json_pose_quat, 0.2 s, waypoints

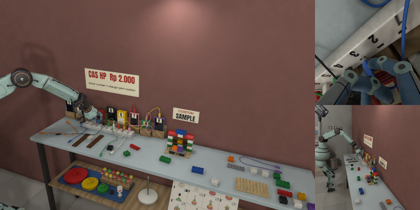R 515 -528 55, 51 -17 -84, 86 18 48, 23, tips 0 28 100, 10 3 142, -18 7 146. Base. Camera -866 -1158 829, 91 13 -39, 15 -99 4
{"arm": {"position": [0.515, -0.528, 0.055], "rotation": [0.259, 0.633, 0.722, 0.106], "gripper": 0.023, "thumb": [0.000, 0.028, 0.100], "index": [0.010, 0.003, 0.142], "middle": [-0.018, 0.007, 0.146]}, "base": [0.000, 0.000, 0.000]}

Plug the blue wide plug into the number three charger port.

{"arm": {"position": [0.515, -0.528, 0.058], "rotation": [0.265, 0.660, 0.696, 0.097], "gripper": 0.007, "thumb": [0.000, 0.028, 0.101], "index": [-0.001, 0.001, 0.136], "middle": [-0.006, 0.004, 0.141]}}
